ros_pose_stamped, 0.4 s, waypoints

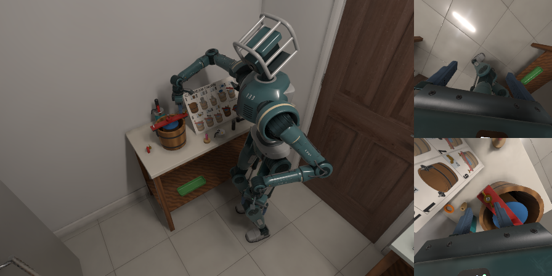R 422 -379 981, 1 0 -100, 17 99 0, 49. L 160 302 753, 3 -2 -100, 69 -72 4, 110. Base. Camera 500 973 1939, -13 -73 -68, -97 22 -6
right_pose: {position: {x: 0.4220, y: -0.3786, z: 0.9808}, orientation: {x: 0.085, y: 0.996, z: -0.002, w: 0.003}}
right_gripper: {position: 0.0486}
left_pose: {position: {x: 0.1595, y: 0.3020, z: 0.7528}, orientation: {x: 0.928, y: 0.372, z: 0.009, w: 0.017}}
left_gripper: {position: 0.1100}
base: {forward: 0.0000, left: 0.0000, turn_left: 0.000}

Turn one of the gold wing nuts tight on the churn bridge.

right_pose: {position: {x: 0.4256, y: -0.3823, z: 0.9807}, orientation: {x: 0.086, y: 0.996, z: -0.002, w: 0.005}}
right_gripper: {position: 0.0485}
left_pose: {position: {x: 0.1594, y: 0.3020, z: 0.7528}, orientation: {x: 0.928, y: 0.372, z: 0.009, w: 0.017}}
base: {forward: 0.0000, left: -0.0001, turn_left: 0.000}
